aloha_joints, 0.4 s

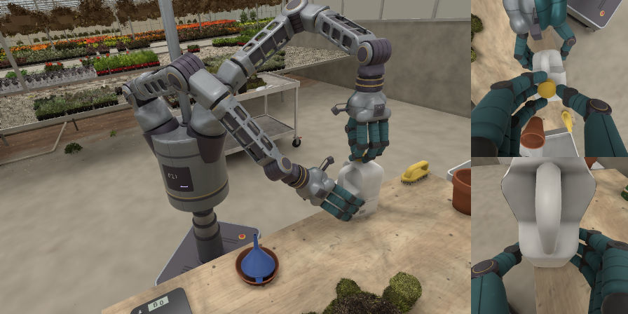R joints -61 87 8 75 73 29 -37, 134 749 82, -45 64 -62, 82 58 0, 109, tips 0 -71 232, 37 68 234, 0 67 235, -37 64 235. L joints -30 -45 -78 109 -60 72 -9, 95 792 277, 2 0 -100, -89 -45 -2, 40, tips 0 29 231, 37 -17 232, 0 -40 235, -37 -17 232. Torso joints 241. Camera 1056 690 784, -81 -34 -49, -33 94 -10
[-0.521, -0.791, -1.358, 1.895, -1.050, 1.259, -0.150, 0.20, 0.000, 0.029, 0.231, 0.037, -0.017, 0.232, 0.000, -0.040, 0.235, -0.037, -0.017, 0.232, -1.073, 1.518, 0.137, 1.303, 1.273, 0.514, -0.647, 0.54, 0.000, -0.071, 0.232, 0.037, 0.068, 0.234, 0.000, 0.067, 0.235, -0.037, 0.064, 0.235, 0.241]

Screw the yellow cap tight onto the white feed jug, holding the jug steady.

[-0.559, -0.864, -1.325, 1.888, -1.111, 1.331, -0.651, 0.13, 0.000, 0.014, 0.226, 0.037, -0.017, 0.232, 0.000, -0.023, 0.231, -0.037, -0.017, 0.232, -1.073, 1.520, 0.139, 1.300, 1.270, 0.520, -0.651, 0.47, 0.000, -0.054, 0.230, 0.037, 0.057, 0.234, 0.000, 0.054, 0.234, -0.037, 0.052, 0.234, 0.241]
